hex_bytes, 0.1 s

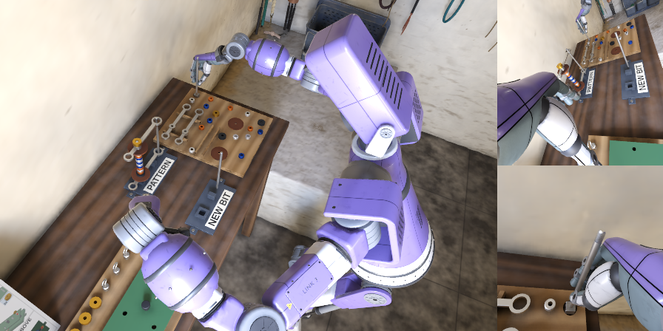R -48 1069 1210, -22 94 -25, -76 0 65, 6, tips 15 37 125, 24 57 125, 6 58 125, -10 41 66. L -107 890 484, 0 100 0, 15 0 -99, 96, tips 15 12 123, 21 -106 124, 4 -106 125, -13 -107 122. Base. Camera 1156, 10 78 61, 99 -13 0

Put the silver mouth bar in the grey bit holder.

800800800800800800FFF8018138018007EC8018007EF800800800800800800800800800800000800800800800800800800800800800800800800800800
